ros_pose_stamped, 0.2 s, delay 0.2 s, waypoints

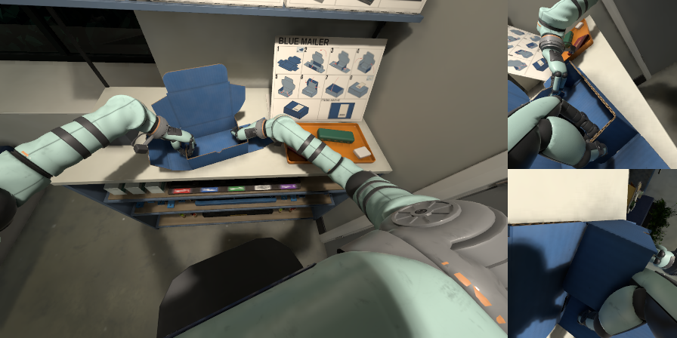R 589 -170 34, 87 9 -48, -15 99 -8, 0, tips 13 34 104, 18 44 106, 5 43 105. L 530 31 46, -6 6 -100, -1 100 6, 0, tips 12 -33 104, 17 -43 104, 2 -45 105. Base. Camera 136 -28 531, 46 -23 -86, -37 -93 6
right_pose: {position: {x: 0.5894, y: -0.1704, z: 0.0335}, orientation: {x: -0.082, y: 0.857, z: 0.005, w: 0.509}}
right_gripper: {position: 0.0000}
right_thumb: {thumb_x: 0.0130, thumb_y: 0.0339, thumb_z: 0.1036}
right_index: {index_x: 0.0179, index_y: 0.0438, index_z: 0.1057}
right_middle: {middle_x: 0.0046, middle_y: 0.0428, middle_z: 0.1048}
left_pose: {position: {x: 0.5298, y: 0.0312, z: 0.0457}, orientation: {x: 0.007, y: -0.999, z: -0.028, w: 0.028}}
left_gripper: {position: 0.0000}
left_thumb: {thumb_x: 0.0121, thumb_y: -0.0334, thumb_z: 0.1040}
left_index: {index_x: 0.0174, index_y: -0.0433, index_z: 0.1042}
left_middle: {middle_x: 0.0020, middle_y: -0.0445, middle_z: 0.1052}
base: {forward: 0.0000, left: 0.0000, turn_left: 0.000}

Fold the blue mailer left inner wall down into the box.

right_pose: {position: {x: 0.5876, y: -0.1702, z: 0.0256}, orientation: {x: -0.081, y: 0.841, z: 0.004, w: 0.535}}
right_thumb: {thumb_x: 0.0156, thumb_y: 0.0599, thumb_z: 0.0900}
right_index: {index_x: 0.0157, index_y: 0.0233, index_z: 0.0956}
right_middle: {middle_x: 0.0043, middle_y: 0.0349, middle_z: 0.1003}
left_pose: {position: {x: 0.5305, y: 0.0303, z: 0.0433}, orientation: {x: 0.008, y: -0.999, z: -0.027, w: 0.020}}
left_gripper: {position: 0.0209}
left_thumb: {thumb_x: 0.0125, thumb_y: -0.0198, thumb_z: 0.1044}
left_index: {index_x: 0.0175, index_y: -0.0581, index_z: 0.1054}
left_middle: {middle_x: 0.0025, middle_y: -0.0584, middle_z: 0.1053}
base: {forward: -0.0001, left: -0.0001, turn_left: -0.001}
